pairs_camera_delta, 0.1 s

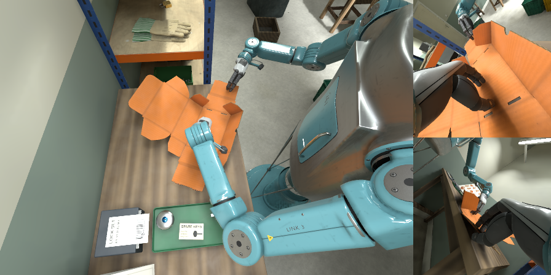R 110 -226 880, -46 80 39, -24 31 -92, 13, tips 15 26 124, 21 55 125, 4 53 125. L -18 -4 766, -16 45 88, -18 86 -47, 48, tips 15 -16 125, 21 -79 126, 4 -79 126. Base. Camera 684, 2 -49 -87

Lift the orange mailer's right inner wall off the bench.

R: position x=-1 y=+0 z=+1 rotation rx=+0.1 ry=+0.2 rz=+0.0 grip=-4 thumb thumb_x=+0 thumb_y=+0 thumb_z=+0 index index_x=+0 index_y=-5 index_z=+0 middle middle_x=+0 middle_y=-3 middle_z=+0 | L: position x=-2 y=+8 z=+8 rotation rx=-0.9 ry=-0.2 rz=-0.2 grip=-1 thumb thumb_x=+1 thumb_y=-1 thumb_z=+0 index index_x=+0 index_y=-2 index_z=+0 middle middle_x=+0 middle_y=+0 middle_z=+0
